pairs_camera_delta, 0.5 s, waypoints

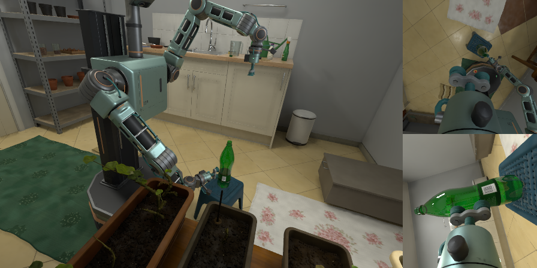R 90 224 1136, 81 -21 55, -8 89 45, 40. L 261 -311 1036, -7 89 45, -37 39 -84, 40. Camera 1088, 7 -89 -45

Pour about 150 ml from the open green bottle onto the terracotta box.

R: position x=-2 y=+27 z=+13 | L: position x=-2 y=+27 z=+13
